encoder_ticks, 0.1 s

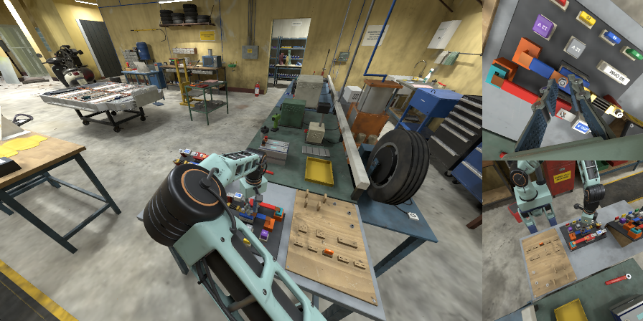R joints -80 57 -67 101 58 65 126, 439 293 86, 0 0 -100, -74 67 0, 22. Torso joints 399. Base. Camera 1 168 691, 75 30 -59, 37 -93 0
1135,2695,1288,3194,2711,2784,3483,22,399,0,0,2048

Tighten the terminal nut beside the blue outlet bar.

1154,2656,1329,3193,2664,2755,3207,22,399,0,0,2048
